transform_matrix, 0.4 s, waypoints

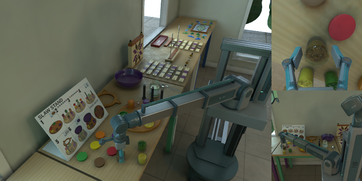R 713 -495 37, 0 0 -100, -81 -59 0, 69. Base. Camera 1331 -120 971, -74 -35 -58, -43 91 0
matrix: 0.592 -0.806 0.004 0.713 -0.806 -0.592 0.001 -0.495 0.002 -0.004 -1.000 0.037; gripper: 0.069
base: 0.000 0.000 0.000

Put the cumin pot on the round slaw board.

gripper: 0.046
